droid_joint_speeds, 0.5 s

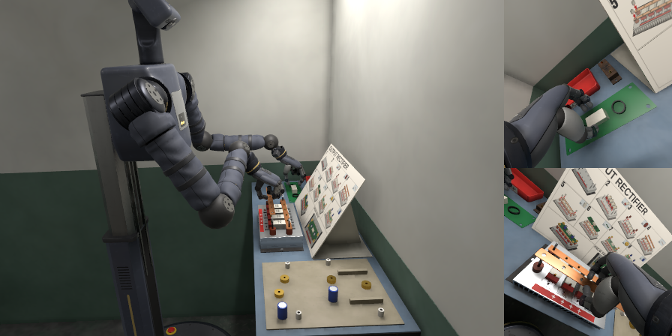R joints 31 6 -75 107 -4 -98 72, 395 78 969, 0 0 -100, 100 5 0, 6, tips 18 32 107, 18 60 108, 6 45 64, -10 42 58, -22 41 52. L joints 2 39 -2 88 38 -52 2, 515 434 897, 0 0 -100, -100 -3 0, 36, tips 15 -21 125, 24 -73 125, 6 -73 125, -10 -40 66, -22 -39 60. Torso joints 867. Base. Camera 369 -1039 1475, -3 95 -32, 100 2 -4

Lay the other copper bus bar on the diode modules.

[-0.01, -0.01, -0.01, -0.02, -0.01, 0.02, 0.01, 1.00, 0.000, 0.000, 0.000, 0.000, 0.000, 0.000, 0.000, 0.000, 0.000, 0.000, 0.000, 0.000, 0.000, 0.000, 0.000, 0.00, 0.00, 0.00, 0.00, 0.00, 0.00, 0.00, 0.62, 0.000, 0.000, 0.000, 0.000, 0.000, 0.000, 0.000, 0.000, 0.000, 0.000, 0.000, 0.000, 0.000, 0.000, 0.000, 0.000, 0.000, 0.000, 0.000]
